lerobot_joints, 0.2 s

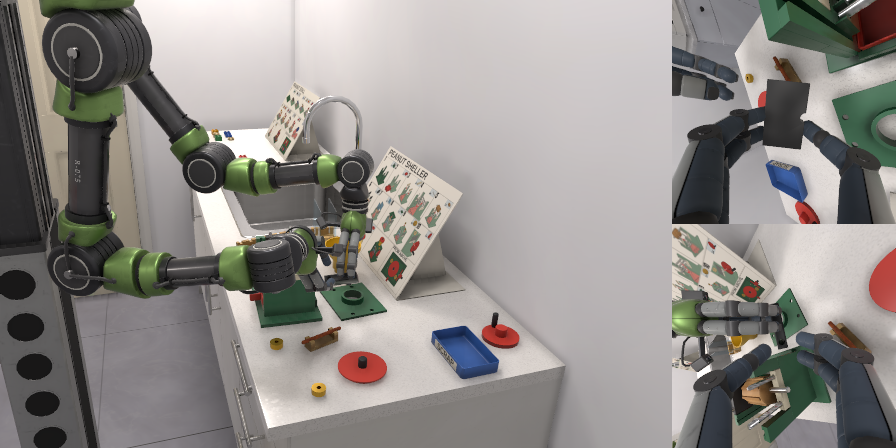R joints 30 -18 119 83 -84 86, 457 -206 161, 57 44 -69, -27 -70 -66, 27, tips 0 -23 146, 12 21 146, -12 22 147. L joints -31 31 71 3 -99 -88, 523 -165 122, -32 -61 -73, 38 62 -68, 35, tips 0 27 145, 12 -26 146, -12 -25 146. Torso joints 774. Base. Camera 124 -1182 709, 31 86 -39, 94 -33 3
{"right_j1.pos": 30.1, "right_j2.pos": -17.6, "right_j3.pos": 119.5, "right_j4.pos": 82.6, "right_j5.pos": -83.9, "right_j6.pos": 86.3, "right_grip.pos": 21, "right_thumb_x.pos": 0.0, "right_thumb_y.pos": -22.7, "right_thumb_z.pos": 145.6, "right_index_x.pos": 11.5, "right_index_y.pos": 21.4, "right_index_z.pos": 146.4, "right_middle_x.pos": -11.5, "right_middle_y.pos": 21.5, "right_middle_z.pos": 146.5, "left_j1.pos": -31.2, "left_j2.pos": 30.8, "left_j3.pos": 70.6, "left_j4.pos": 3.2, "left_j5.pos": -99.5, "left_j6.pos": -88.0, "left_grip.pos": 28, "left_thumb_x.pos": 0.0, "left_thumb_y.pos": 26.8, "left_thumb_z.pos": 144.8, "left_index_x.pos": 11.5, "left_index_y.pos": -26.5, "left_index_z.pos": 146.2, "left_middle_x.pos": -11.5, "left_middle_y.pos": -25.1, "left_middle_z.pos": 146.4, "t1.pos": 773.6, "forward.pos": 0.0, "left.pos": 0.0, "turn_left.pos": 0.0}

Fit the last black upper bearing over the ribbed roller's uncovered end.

{"right_j1.pos": 28.9, "right_j2.pos": -17.8, "right_j3.pos": 116.6, "right_j4.pos": 86.2, "right_j5.pos": -83.3, "right_j6.pos": 82.7, "right_grip.pos": 22, "right_thumb_x.pos": 0.0, "right_thumb_y.pos": -22.3, "right_thumb_z.pos": 145.5, "right_index_x.pos": 11.5, "right_index_y.pos": 21.5, "right_index_z.pos": 146.3, "right_middle_x.pos": -11.5, "right_middle_y.pos": 21.6, "right_middle_z.pos": 146.5, "left_j1.pos": -31.2, "left_j2.pos": 30.9, "left_j3.pos": 70.6, "left_j4.pos": 3.1, "left_j5.pos": -99.5, "left_j6.pos": -88.1, "left_grip.pos": 16, "left_thumb_x.pos": 0.0, "left_thumb_y.pos": 8.4, "left_thumb_z.pos": 138.8, "left_index_x.pos": 11.5, "left_index_y.pos": -10.5, "left_index_z.pos": 141.2, "left_middle_x.pos": -11.5, "left_middle_y.pos": -10.0, "left_middle_z.pos": 141.5, "t1.pos": 773.6, "forward.pos": 0.2, "left.pos": 0.0, "turn_left.pos": 0.0}
